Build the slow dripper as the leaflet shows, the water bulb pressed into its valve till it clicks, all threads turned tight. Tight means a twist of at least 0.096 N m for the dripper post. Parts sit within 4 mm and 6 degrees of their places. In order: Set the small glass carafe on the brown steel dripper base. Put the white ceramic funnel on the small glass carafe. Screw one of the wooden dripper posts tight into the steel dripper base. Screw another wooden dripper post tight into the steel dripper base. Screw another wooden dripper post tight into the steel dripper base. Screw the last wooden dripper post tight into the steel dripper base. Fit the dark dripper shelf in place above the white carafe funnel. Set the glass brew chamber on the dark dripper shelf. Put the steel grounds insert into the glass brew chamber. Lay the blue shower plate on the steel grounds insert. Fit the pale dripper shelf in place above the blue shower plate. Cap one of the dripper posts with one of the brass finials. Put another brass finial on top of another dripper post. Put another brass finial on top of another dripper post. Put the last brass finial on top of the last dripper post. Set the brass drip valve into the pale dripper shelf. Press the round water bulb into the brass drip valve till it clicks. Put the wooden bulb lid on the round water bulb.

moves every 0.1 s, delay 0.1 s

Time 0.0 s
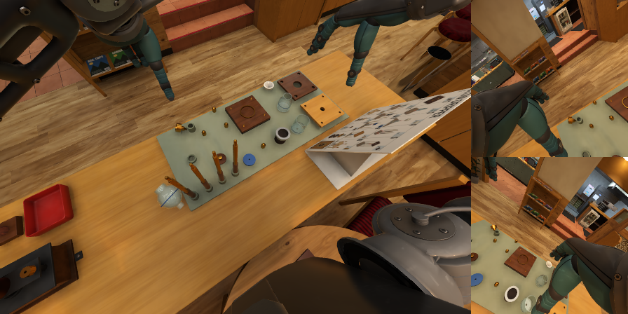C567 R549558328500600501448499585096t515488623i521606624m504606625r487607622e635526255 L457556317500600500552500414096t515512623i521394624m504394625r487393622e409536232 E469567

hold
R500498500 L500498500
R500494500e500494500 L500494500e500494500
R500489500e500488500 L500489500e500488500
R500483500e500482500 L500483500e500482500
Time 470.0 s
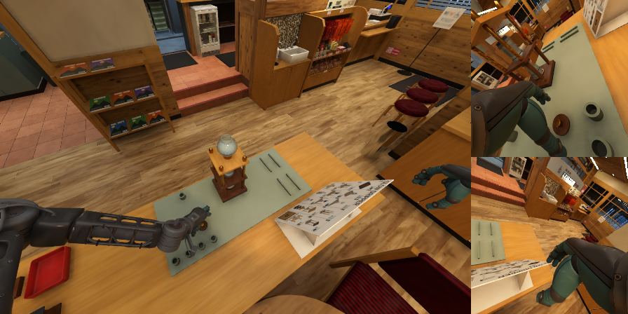C552 R633601298500600501532499595062t515508625i523585626m506585626r490541566e637572186 L462687301491600505449500414095t515508624i523399626m506398625r490460566e377589270 E513552

hold
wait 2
L499511501t500491500i500504499m500507500
L499522503t500486500i500509499m500512500
L500527502t500487500i500509499m500512500
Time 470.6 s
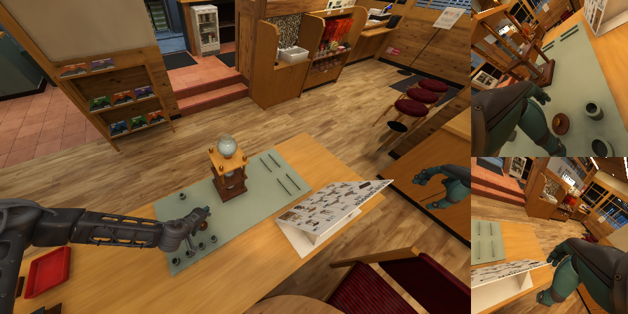C552 R633601297500600501532499595062t515508625i523585626m506585626r490541566e637572186 L462690301491600505450500414085t515503624i523403626m506403625r490460566e378589270 E513552

L501523501t500494500i501509500m500505500e510510506
L500514500t500497500m500504500
L500505500t500491500i500504500m500504500
Lt500499500m500503500
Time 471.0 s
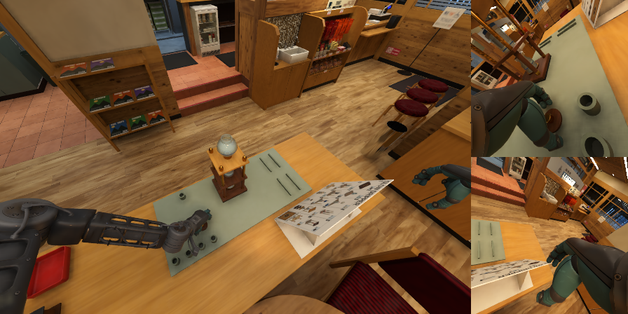C552 R633601298500600501532499595062t515508625i523585626m506585626r490541566e637572186 L462697301491600505450500414066t515493624i524413626m506412625r490460566e381594272 E513552

hold
Lt500496500i500505500m500505500
Lt500495500
Li500505500m500505500
Lt500496500i500505500m500505500
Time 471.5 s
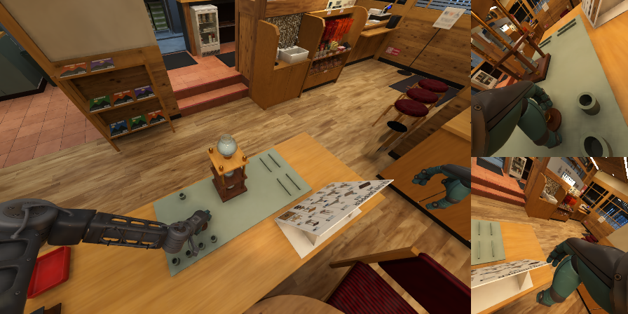C552 R633601297500600501532499595062t515508625i523585626m506585626r490541566e637572186 L462698301492600505450500414055t515488624i524418625m506418625r490460566e381594272 E513552

Lt500496500i500505500m500505500
Lt500496500i500505500m500505500
Lt500496500i500505500m500505500
Lt500501500i500505500m500505500
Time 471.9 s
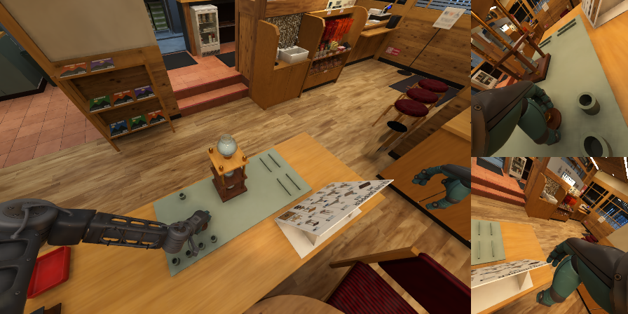C552 R633601297500600501532499595062t515508625i523585626m506585626r490541566e637572186 L462698301492600505450500414045t515484624i524423625m506423625r490460566e381594272 E513552

Lt500498500i500501500m500501500
Lt500493499i500501500m500502499r500500499
Lt501487498i500502499m500503498r500500497
Lt501487498i499504499m500504498
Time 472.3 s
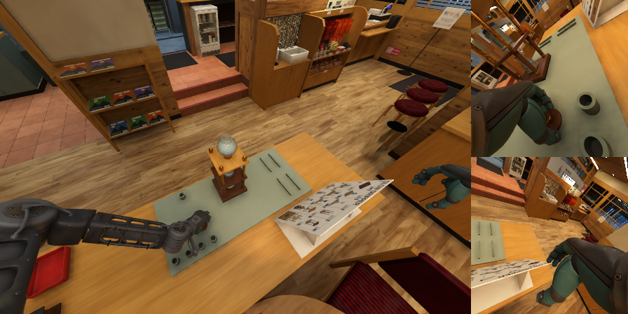C552 R633601297500600501532499595062t515508625i523585626m506585626r490541566e637572186 L462698301492600505450500414044t515484624i524425626m506425626r490460566e381594272 E513552

Li499506499m500506498r500500497
Lm500507499r500500497
L500498500
L500486501r500500497
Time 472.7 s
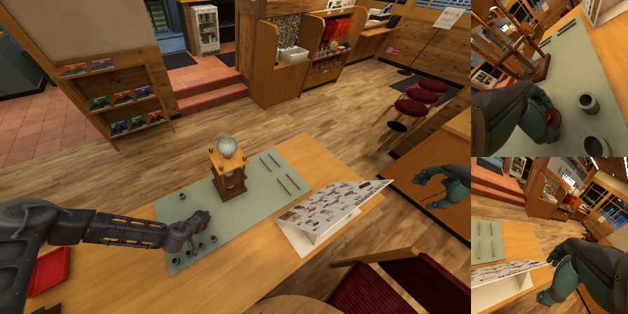C552 R633601297500600501532499595062t515508625i523585626m506585626r490541566e637572186 L462698301492600505450500414042t515482624i524425625m506425625r490460562e381594272 E513552

L500472501
L500459502r500499497
L502450503e486475493
L503446505e487473493
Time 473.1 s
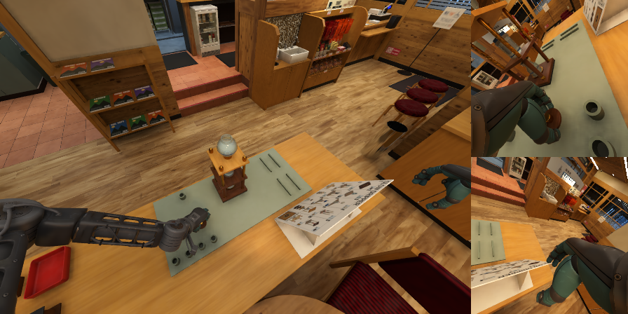C552 R633601297500600501532499595062t515508625i523585626m506585626r490541566e637572186 L462687302492600505450500414042t516482624i524425625m506425625r490459558e377589270 E513552

L504445508r500499499e489475493
L505446509e491477494
L507447511500501500500e495480496
L508448513t500489498r500499499e496480498
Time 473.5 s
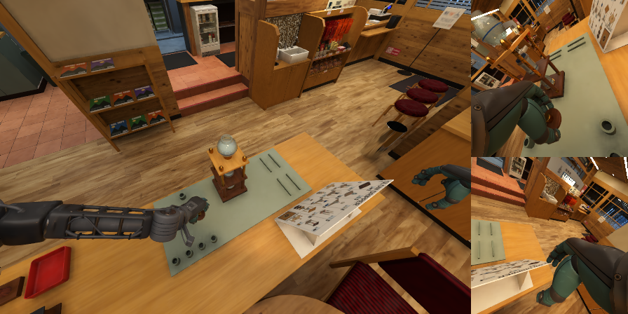C552 R633601297500600501532499595062t515508625i523585626m506585626r490541566e637572186 L464664304492600505450500414042t516482624i524425625m506425625r490458557e373579267 E513552

Re500500500 L509448515e501480501
L510449518e504479504
L511450519
L512450520
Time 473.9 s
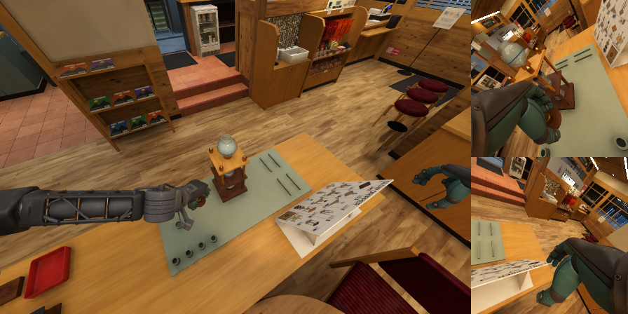C552 R633601297500600501532499595062t515508625i523585626m506585626r490541566e637572186 L467642311492600505449500414042t515482624i524426625m506425625r490457556e372570267 E513552

L512450521
L512451521500501501500
L512451521e512479509
L513453523e515478510
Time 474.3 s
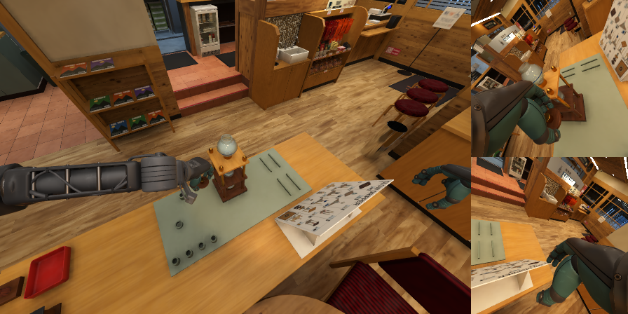C552 R633601297500600501532499595062t515508625i523585626m506585626r490541566e637572186 L472621319491599505448500414042t515482624i524426625m506425625r490457556e376562270 E513552

L516456528e518479512
L519463534
L523471539
L525481543501501500500
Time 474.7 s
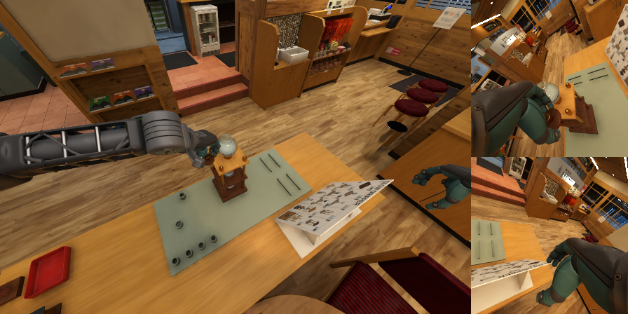C552 R633601297500600501532499595062t515508625i523585626m506585626r490541566e637572186 L479602331491599505448499415042t515482624i524426625m506425625r490457556e385554276 E513552

L526488544e536493520
L523493540e533495517
L518498533e528498513
L511508521
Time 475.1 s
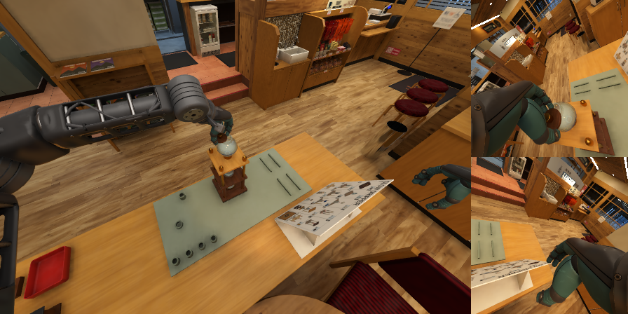C552 R633601298500600501532499595062t515508625i523585626m506585626r490541566e637572186 L490596349491599505447499415042t515482624i524426625m506425625r490457556e399551284 E513552

L505515510
L501511503
hold
hold
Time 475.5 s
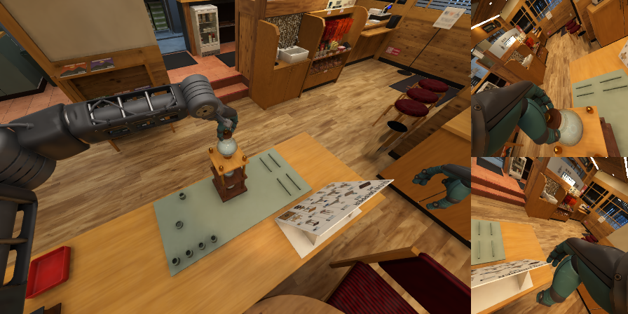C552 R633600297500600501532499595062t515508625i523585626m506585626r490541566e637572186 L493600355491599505447500415042t515482624i524426625m506425625r490457556e404552287 E513552

hold
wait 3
L501501500
L502503501499500499500
L502504501
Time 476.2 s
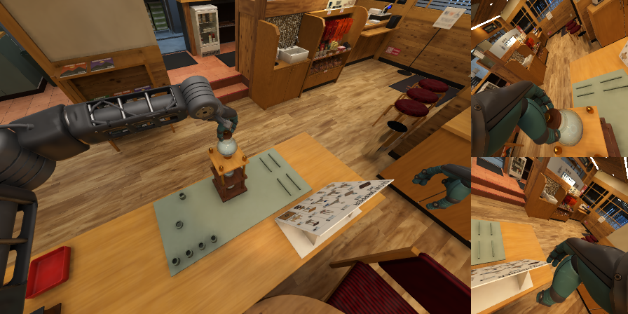C552 R633600297500600501532499595062t515508625i523585626m506585626r490541566e637572186 L493600355491599505447500415042t515482624i524426625m506425625r490457556e404552287 E513552

L501505501
L500505500
L500505500
L500505500
